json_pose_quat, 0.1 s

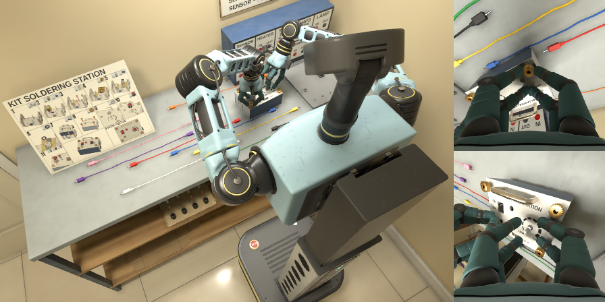R 529 -139 93, -14 48 -86, 25 -83 -50, 23, tips 19 -19 131, 19 20 131, -19 20 131, -19 -19 131. L 492 -37 89, 8 -3 -100, 41 91 0, 12, tips 18 13 131, 19 -15 131, -19 -6 130, -19 5 130. Base. Camera -211 353 963, 51 -20 -84, -43 -90 -5
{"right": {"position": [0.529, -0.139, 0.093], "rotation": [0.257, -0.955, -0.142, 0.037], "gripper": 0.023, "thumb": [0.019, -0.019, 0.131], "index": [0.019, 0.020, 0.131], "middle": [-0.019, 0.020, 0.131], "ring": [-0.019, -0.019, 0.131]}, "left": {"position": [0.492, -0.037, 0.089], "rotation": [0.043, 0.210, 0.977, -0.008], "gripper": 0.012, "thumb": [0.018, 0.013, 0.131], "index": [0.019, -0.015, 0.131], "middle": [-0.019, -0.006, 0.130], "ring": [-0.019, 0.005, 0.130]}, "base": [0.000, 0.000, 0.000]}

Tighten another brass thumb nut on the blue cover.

{"right": {"position": [0.529, -0.141, 0.080], "rotation": [0.258, -0.955, -0.142, 0.040], "gripper": 0.048, "index": [0.019, 0.045, 0.134], "middle": [-0.019, 0.046, 0.134]}, "left": {"position": [0.486, -0.047, 0.088], "rotation": [0.038, 0.517, 0.855, -0.022], "gripper": 0.000, "thumb": [0.018, 0.005, 0.128], "index": [0.019, -0.002, 0.126], "middle": [-0.019, 0.004, 0.125], "ring": [-0.019, -0.005, 0.125]}}
